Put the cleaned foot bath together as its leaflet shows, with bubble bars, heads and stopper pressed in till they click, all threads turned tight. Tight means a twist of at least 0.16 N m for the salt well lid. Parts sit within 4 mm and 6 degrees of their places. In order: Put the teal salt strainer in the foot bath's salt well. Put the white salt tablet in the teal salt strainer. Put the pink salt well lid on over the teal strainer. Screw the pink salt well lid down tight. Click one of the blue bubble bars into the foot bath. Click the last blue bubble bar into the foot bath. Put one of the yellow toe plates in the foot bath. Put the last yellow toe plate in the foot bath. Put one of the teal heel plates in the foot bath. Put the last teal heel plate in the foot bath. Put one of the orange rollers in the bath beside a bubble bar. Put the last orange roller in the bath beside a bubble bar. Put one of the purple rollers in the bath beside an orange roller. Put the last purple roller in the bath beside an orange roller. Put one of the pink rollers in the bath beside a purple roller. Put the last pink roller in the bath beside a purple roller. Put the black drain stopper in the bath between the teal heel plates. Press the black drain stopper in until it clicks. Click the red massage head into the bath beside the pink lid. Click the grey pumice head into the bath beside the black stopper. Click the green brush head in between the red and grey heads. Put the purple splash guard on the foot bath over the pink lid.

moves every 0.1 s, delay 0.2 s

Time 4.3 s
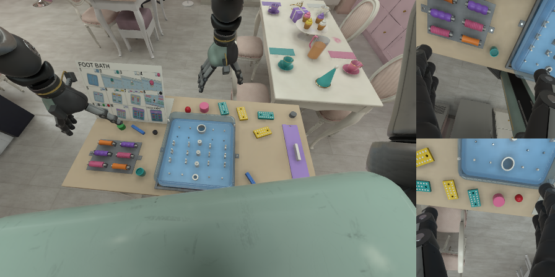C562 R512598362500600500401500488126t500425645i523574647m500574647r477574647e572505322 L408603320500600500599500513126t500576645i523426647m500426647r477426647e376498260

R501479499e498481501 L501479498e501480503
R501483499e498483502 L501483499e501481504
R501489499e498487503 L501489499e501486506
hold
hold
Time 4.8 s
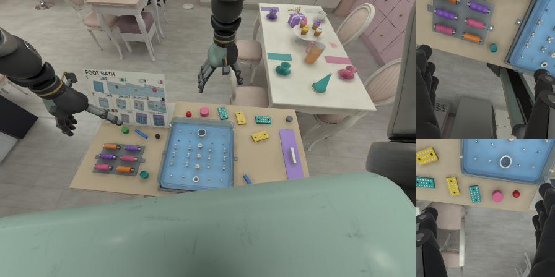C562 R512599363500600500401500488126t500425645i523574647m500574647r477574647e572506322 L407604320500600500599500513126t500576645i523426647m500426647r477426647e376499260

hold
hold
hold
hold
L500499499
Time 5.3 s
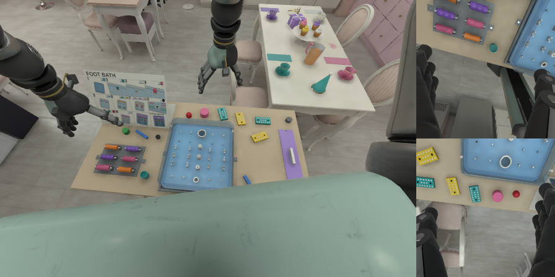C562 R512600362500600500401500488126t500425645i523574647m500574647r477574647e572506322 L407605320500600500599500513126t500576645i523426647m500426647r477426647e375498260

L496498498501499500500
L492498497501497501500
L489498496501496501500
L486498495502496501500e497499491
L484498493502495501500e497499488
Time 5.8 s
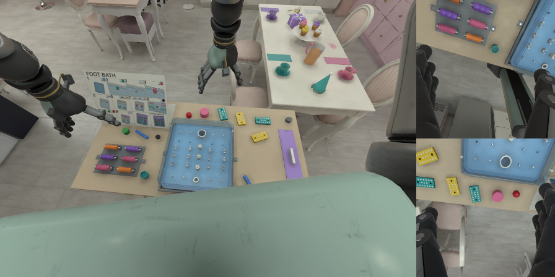C562 R512600362500600500401500488126t500425645i523574647m500574647r477574647e572506322 L404604319500600502599500516126t500576645i523426647m500426647r477426647e374499258

L481499491502494500500e495502486
L479500490502493500500e493504483
L478500489502492500500e492505482
L478502487502492500500e492506481
L478504486502492500500e491508480
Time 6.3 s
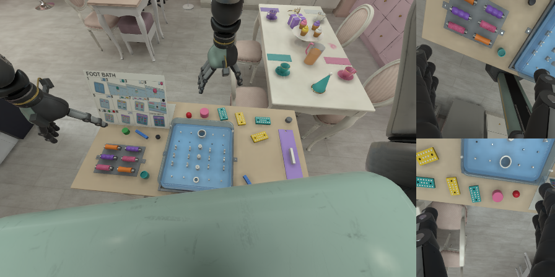C562 R512600362500600500401500488126t500425645i523574647m500574647r477574647e572506322 L393604315499600505596499528126t500576645i523426647m500426647r477426647e370501247

L479506484502492499500e491511478
L482508483502491499500e490513477
L485511482502491498500e490516478
L488515482502492497500e490519479
L492518482501493497500e490522482
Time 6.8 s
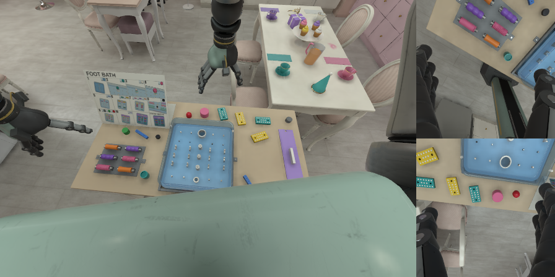C562 R512600363500600500401500488126t500425645i523574647m500574647r477574647e572506322 L382608308501600509591496542126t500576645i523426647m500426647r477426647e365506236

L497520483501494496500e490526483
L502522485501495495500e490529485
L508524487500496495500e490531489
L514526488500497494500e491534492
L519526491500499494500e492537496
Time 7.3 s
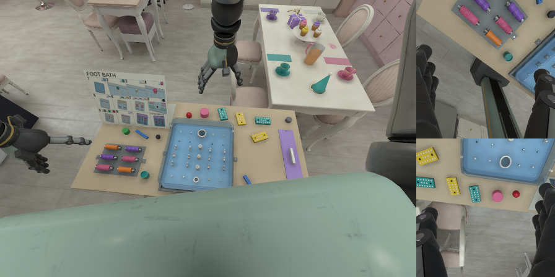C562 R512600363500600500401500488126t500425645i523574647m500574647r477574647e572506323 L380620300509599512584487552126t500576645i523426647m500426647r477426647e360519225

L523526494500501494500e493537501
L526525497500502495500e494535505
L531524499500503495500e495535509
L533522500499505495500e495534514
L534519501499506496500e497530518
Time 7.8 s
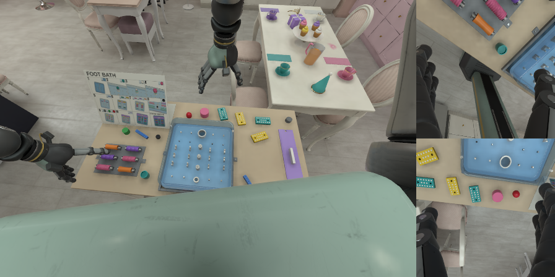C562 R512600363500600500401500488126t500425645i523574647m500574647r477574647e572506323 L394636297521597511583477551126t500576645i523426647m500426647r477426647e356540224

L534517502500507497500e499527520
Re498501501 L534516501500509498500e500524523
L532513502500510499500e501520527
L532511503500511501500e501515530
L528510501500511502500e503512530
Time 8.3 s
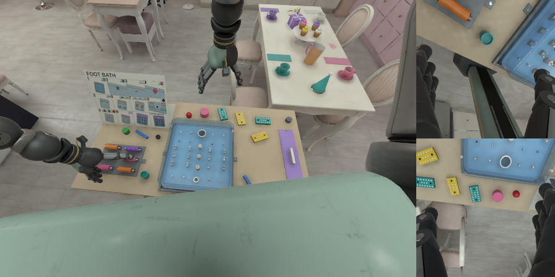C562 R512600363500600500401500488126t500425645i523574647m500574647r477574647e572506322 L409645298527596507587473541126t500576645i523426647m500426647r477426647e355552231

L523508501500511502500e504510528
L520507500500510503500e504505528
L516505500500510504500e505501529
L511503500500510505500e506497529
L508503500501510506500e505494526
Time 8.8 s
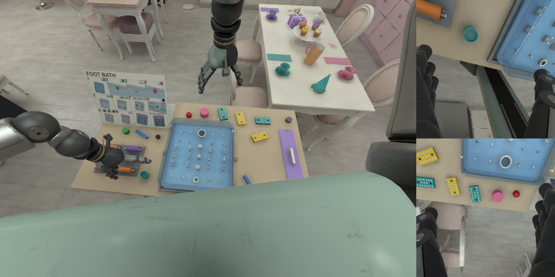C562 R512600363500600500401500488126t500425645i523574647m500574647r477574647e572506322 L422650299523597502595477521126t500576645i523426647m500426647r477426647e356558246

L505502500501509506500e506494524
L502501500500509506500e506492523
L500501500500508506500
L498500501501507506500e505492517
L497499500501506506500e505490516
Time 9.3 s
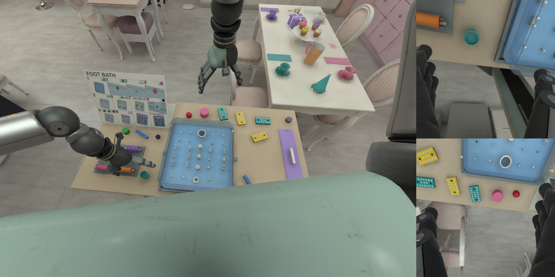C562 R512600363500600500401500488126t500425645i523574647m500574647r477574647e572506322 L424652300513599499599487503126t500576645i523426647m500426647r477426647e359555260

L496498500501505505500e506490514
L496499500501504505500e505493512
L496499501501503504500e504493510
L497499500500503503500e504493509
L498498500500502502500
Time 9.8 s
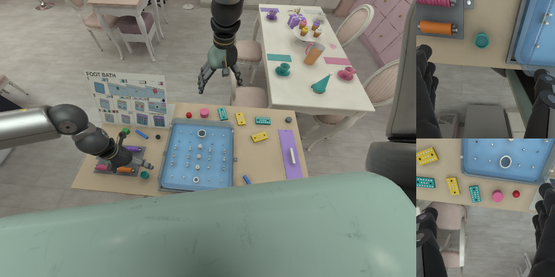C562 R512600362500600500401500488126t500425645i523574647m500574647r477574647e572506322 L422652301503600500600497493126t500576645i523426647m500426647r477426647e362550267

L500498499500501501500
hold
L501499499
hold
hold
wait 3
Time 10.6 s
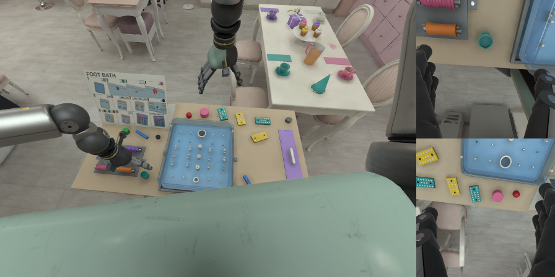C562 R512600362500600500401500488126t500425645i523574647m500574647r477574647e572506322 L421652301501600500600499491126t500576645i523426647m500426647r477426647e363549269

L502498498
hold
L501499499
hold
R502500498t500501500i500499500m500499500r500499500 Lt500499500i500501500m500501500r500501500
R507503495500498500500t500504500i500496500m500496500r500496500 L501500499t500495500i500505500m500505500r500505500
R513508491500495500500t500507500i500493500m500493500r500493500 L501502499t500492500i500508500m500508500r500508500
R522514486500491500500t500510500i500491500m500491500r500491500 L502503499t500490500i500510500m500510500r500510500
R530518482500487501500t500510500i500490500m500490500r500490500 L502504499t500490500i500510500m500510500r500510500
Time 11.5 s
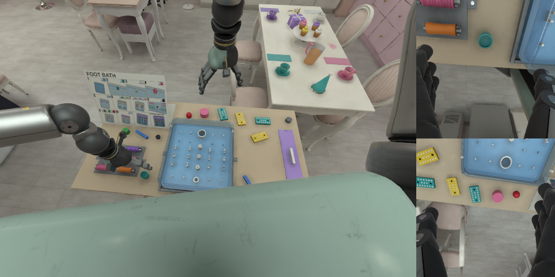C562 R513601362500600500401500487126t500426645i523572647m500572647r477572647e573506322 L421652301501600500600499491126t500574645i523428647m500428647r477428647e363549269

R535522479500483501500t500508500i500489500m500489500r500489500 L501504499t500492500i500510500m500510500r500510500
R538524477500480500500t500507499i500490499m500490499r500490499 L501505499t500493500i500510500m500510500r500510500
R538525476500478500500t500506499i500489499m500489499r500489499 L501507499t500494500i500511500m500511500r500511500
R538525475500476500500t500506500i500489500m500489500r500489500e536516490 L500507499t500493500i500511500m500511500r500511500
R538525476500475500500t500507499i500489500m500489500r500489500e536520489 L500507499t500493500i500511500m500511500r500511500
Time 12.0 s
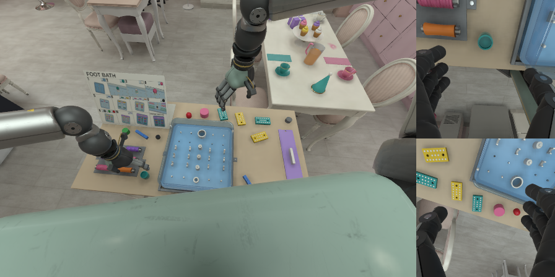C562 R528612352500600500408500461099t500439646i523556647m500556647r477556647e589510319 L421655301500600500600500491099t500561646i523444647m500444647r477444647e363550269

R538525476500474500500t500508499i500489500m500489500r500489500e536522487 L501508499t500492499i500511500m500511500r500511500
R538525476500473500500t500509500i500490500m500490500r500490500e537526485 L501509499t500491499i500511500m500511500r500511500
R538525476500472500500t500510500i500495500m500495500r500495500e537529482 L500510499500500501500t500490500i500505500m500505500r500505500
R539526476500472500500t500510500i500496500m500496500r500496500e537530478 L500511499t500490500i500505500m500505500r500505500
R538526476500472500500t500510500e535530475 L501512499t500490500
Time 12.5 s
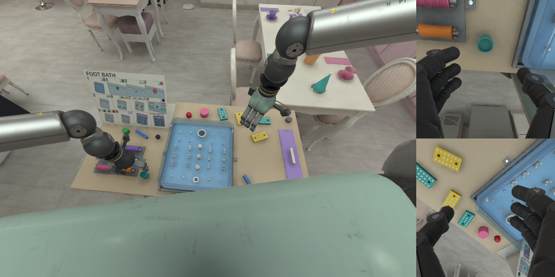C562 R549626339500600500437500422073t500449645i523540646m500540646r477540646e610521312 L421659301500600500600499491072t500551645i523461647m500461647r477461647e363552270

R538525476500471500500t500501500i500497500m500497500r500497500e533530471 L500512499501500500500t500490500
R537525476501472500500t500512499i500492499m500492499r500492499e531527467 L500511499t500494499i500505499m500505499r500505499
R537525476501473500500t500502500i500499500m500499500r500499500e528526464 L500511499t500500499i500501500m500501500r500501500
R537525475500472500500t500503500i500501500m500501500r500501500e527528460 L500511499t500498500
R538525476500473499500i500504501m500504501r500504501e524527459 L500510499
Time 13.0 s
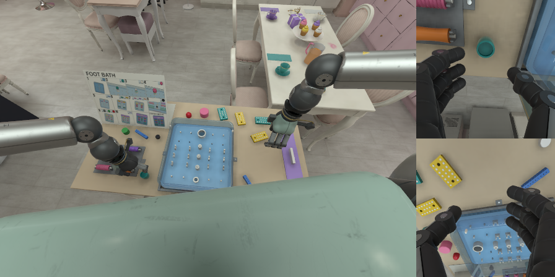C562 R570640327499600500486500401057t500459645i523534646m500534646r477534646e629537296 L421666301500600500600500491054t500538645i523466647m500466647r477466647e364555272

R538526476501475499500 L499509500
R536525477501477500500 L500508499
R536524477501478500500 L500507499
R535524477500480500500 L499507499
R531522480500483500500 L499506499
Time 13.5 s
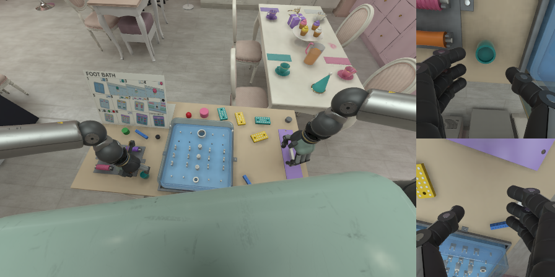C562 R593656312499600500538500408056t500462645i523536647m500536647r477536647e643551267 L421672301500600500600500491052t500536645i523466647m500466647r477466647e365559274

R525517484501487500500e504501477 L500506499
R518511488501492500500e502498485 L500505499
R511506492500496499500 L499504499
R503502497 L499504499
hold
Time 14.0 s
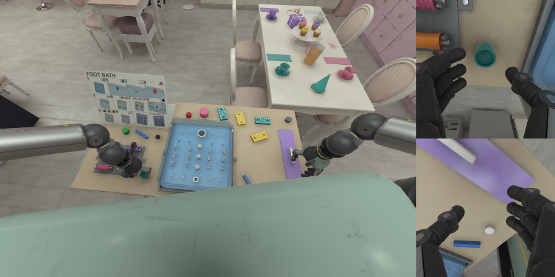C562 R607666304499600500559500419056t500462645i523536647m500536647r477536647e645552256 L420675301500600500600500491052t500536645i523466647m500466647r477466647e366560275

R499499499
hold
hold
hold
hold
R499499499 L499500500
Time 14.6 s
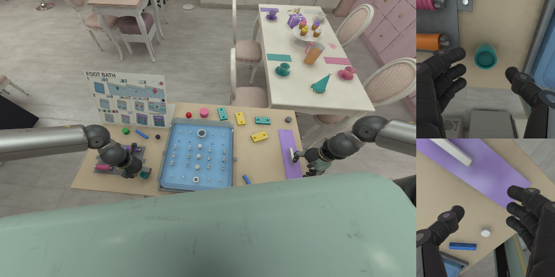C562 R608666303500600500560500420056t500462645i523536647m500536647r477536647e645552256 L420676301500600500600500491052t500536645i523466647m500466647r477466647e366561275

L498500499
hold
hold
hold
R499499499 L501507499
L501515499
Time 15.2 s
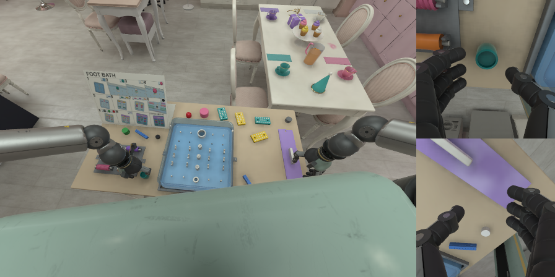C562 R607666303500600500560500420056t500462645i523536647m500536647r477536647e645552256 L420676301500600500600500491052t500536645i523466647m500466647r477466647e366561274

L500518499e506507508
L499516500t500498500i500502500m500502500r500502500
L499512500i500501500m500501500r500501500
L500509498t500495499i500503499m500503499r500503499
L500505499t500497500i500502500m500502500r500502500
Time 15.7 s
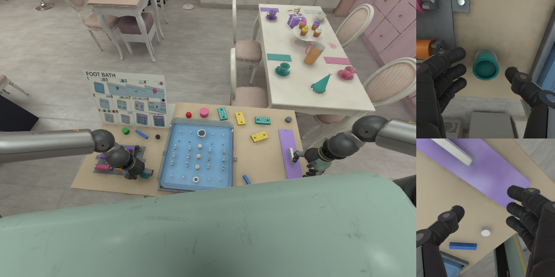C562 R607666303500600500560500420056t500462645i523536647m500536647r477536647e645552255 L420684301500600500600500491050t500535645i523467647m500467647r477467647e368564277

Lt500497500i500502500m500502500r500502500
Lt500499500
R500499499 Lt500499500i500501500m500501500r500501500
Lt500496500i500505500m500505500r500505500
Lt500492500i500508500m500508500r500508500
Lt500490500i500510500m500510500r500510500
Lt500497500i500501500m500501500r500501500
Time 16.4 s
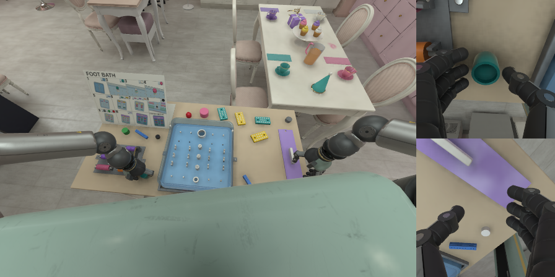C562 R607666303500600500560500420056t500462645i523536647m500536647r477536647e645552255 L420686301500600500600500491043t500531645i523471647m500471647r477471647e368565277

Lt500495498i500501499m500502499r500501499
L500498499t500493497i500502499m500505498r500502499
L500490499
L501479500t500494498i500503499m500508498r500503499
L504468504t500495499
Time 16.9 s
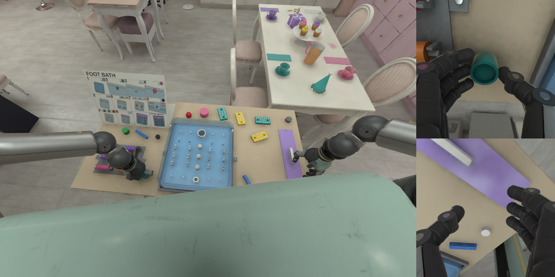C562 R607666303500600500560500420056t500462645i523536647m500536647r477536647e645552255 L421686301500600500600500491032t500524644i523477646m500474647r477477646e368565277

L509461507
L519460514i500501500r500501500
L527464521
L533471526
L538477530e531488540
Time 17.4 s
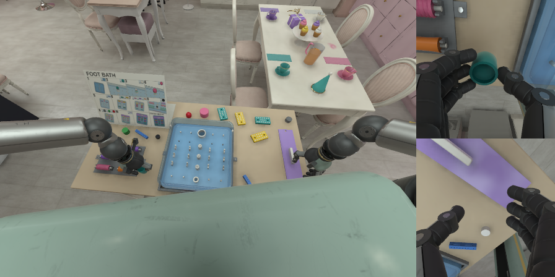C562 R607666303500600500560500420056t500462645i523536647m500536647r477536647e645552256 L425668305500600501600500491031t500523644i523480645m500474647r477480645e368557279

L540483531
L540487531
L540491531
L541494533
L541497532
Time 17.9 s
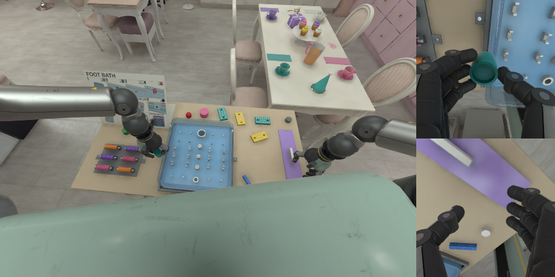C562 R607666303500600500560500420056t500462645i523536647m500536647r477536647e644552255 L446657321500600500600500491031t500523644i523481645m500474647r477481645e384552298

L541498532
L541500532
L541501533
L540504532
L539508531
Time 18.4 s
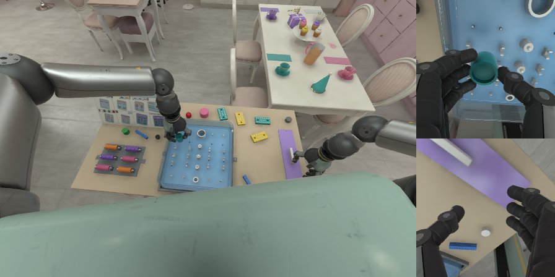C562 R607666303500600500560500420056t500462645i523536647m500536647r477536647e644552255 L469656340500600499600500491031t500523644i523481645m500474647r477481645e408554313

L535516527
L528521522
L516522513
L506520505m500509498
L500512501
